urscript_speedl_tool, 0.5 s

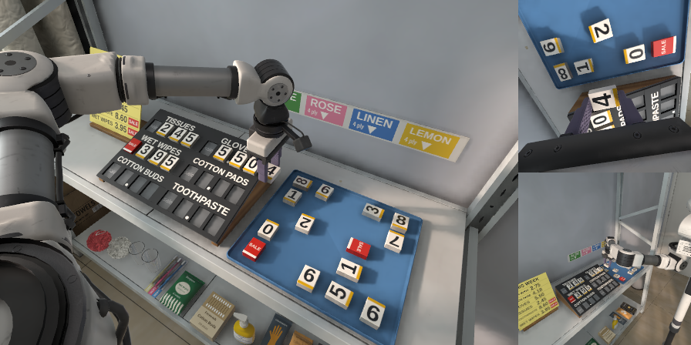R 35 440 518, 3 99 11, -54 11 -84, 45. Base. Camera 567, 2 66 75, 100 -2 0

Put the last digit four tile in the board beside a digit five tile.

speedl(in_tool([-0.235, 0.117, 0.007, 0.22, -0.06, -0.05]), a=5)
rq_move(165)
set_base([0.000, 0.000, 0.000])
